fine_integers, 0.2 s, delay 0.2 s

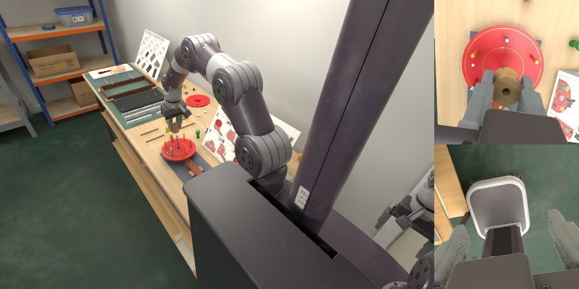R 334 -104 154, 0 0 -100, 0 -100 0, 94. L 86 714 161, 2 17 -98, 100 -5 1, 31. Base. Camera -267 -78 755, 46 62 -64, 81 -59 0
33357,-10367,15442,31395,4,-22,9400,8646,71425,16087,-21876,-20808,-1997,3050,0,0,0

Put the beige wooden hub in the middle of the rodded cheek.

33356,-10377,15440,31395,2,-24,9400,8543,70155,14663,-21902,-20824,-1855,0,-5,3,2
